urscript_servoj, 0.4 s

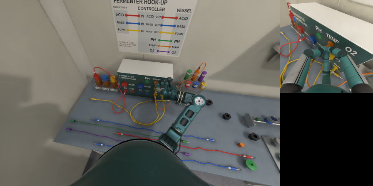R joints 43 26 95 97 -108 64, 550 -119 193, 80 47 -38, 33 -87 -37, 0, tips 0 -7 154, 4 2 153, -7 4 154. Torso joints 657. Base. Camera 102 -2 695, 62 -1 -79, -1 -100 0
servoj([0.7457, 0.4520, 1.6578, 1.6979, -1.8827, 1.1149])
rq_move(255)
set_thumb([0.000, -0.007, 0.154])
set_index([0.004, 0.002, 0.153])
set_middle([-0.007, 0.004, 0.154])
set_torso([0.657])
set_base([0.000, 0.000, 0.0000])

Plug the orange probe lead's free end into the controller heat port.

servoj([0.7487, 0.4399, 1.6775, 1.7011, -1.8802, 1.1206])
rq_move(238)
set_thumb([0.000, -0.014, 0.153])
set_index([0.011, 0.006, 0.153])
set_middle([-0.011, 0.006, 0.153])
set_base([0.000, 0.000, -0.0002])
